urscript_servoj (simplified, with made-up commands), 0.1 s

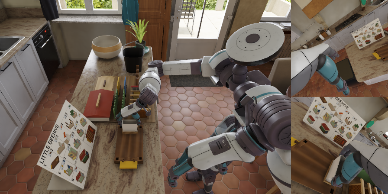R joints 88 31 -72 113 39 -101 76, 690 -22 1071, -1 -6 -100, 99 -13 0, 91, tips 22 0 153, 29 111 154, 6 112 154. L joints 118 80 -50 101 88 -105 20, 526 543 1492, 0 0 -100, -100 0 0, 119, tips 21 14 152, 30 -130 154, 6 -130 154. Torso joints 520. Base. Camera 712 767 1986, -12 -74 -66, -99 14 2
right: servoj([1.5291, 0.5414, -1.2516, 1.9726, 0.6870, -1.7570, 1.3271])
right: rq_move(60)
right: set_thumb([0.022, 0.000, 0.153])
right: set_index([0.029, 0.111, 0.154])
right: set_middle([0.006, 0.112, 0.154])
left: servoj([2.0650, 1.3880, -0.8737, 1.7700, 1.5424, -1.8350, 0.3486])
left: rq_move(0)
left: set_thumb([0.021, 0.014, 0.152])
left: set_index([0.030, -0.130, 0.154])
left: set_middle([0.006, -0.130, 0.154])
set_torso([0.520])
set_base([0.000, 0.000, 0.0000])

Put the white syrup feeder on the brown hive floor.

right: servoj([1.5260, 0.5414, -1.2533, 1.9711, 0.6834, -1.7541, 1.3274])
right: rq_move(91)
right: set_thumb([0.021, 0.012, 0.154])
right: set_index([0.029, 0.104, 0.155])
right: set_middle([0.006, 0.108, 0.154])
set_base([0.000, 0.000, 0.0002])
